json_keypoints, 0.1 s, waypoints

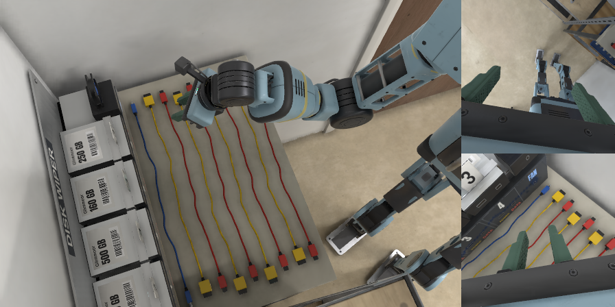R 391 -577 139, 34 -50 -80, -83 -56 0, 32. L 292 199 385, 0 0 -100, 0 -100 0, 110. Camera 599 -167 1030, -23 -27 -93, -75 66 0
{"right": {"points": [349.7, -517.1, 234.4, 412.1, -562.8, 139.1, 369.2, -591.7, 138.9]}, "left": {"points": [292.4, 199.8, 504.5, 292.4, 134.4, 384.8, 292.4, 264.4, 384.3]}}

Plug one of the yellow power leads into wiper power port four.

{"right": {"points": [374.5, -538.4, 213.1, 421.2, -599.5, 117.4, 371.7, -615.1, 117.3]}, "left": {"points": [292.7, 199.5, 505.0, 292.7, 134.5, 385.0, 292.6, 264.5, 385.0]}}
